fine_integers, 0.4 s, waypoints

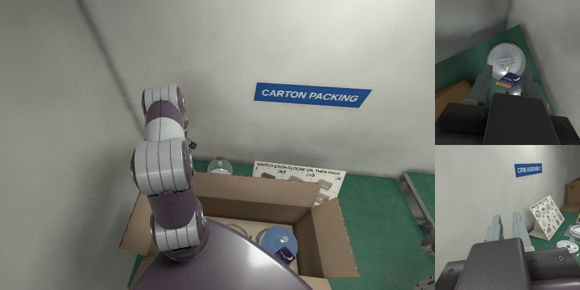R 640 -466 505, 93 -32 17, -33 -94 0, 20. L 344 533 326, 4 35 -94, 99 -11 0, 50. Base. Head 35 52. Camera 5 43 1050, 50 35 -79, 57 -82 0
64031,-46648,50502,18414,-3079,21939,2043,34402,53315,32595,-21378,-19223,-3922,4997,0,0,0,6094,9091

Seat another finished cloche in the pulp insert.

64039,-46664,50487,18412,-3085,21943,2043,34770,52195,27502,-21381,-19217,-3911,4997,-2,6,0,6070,9086
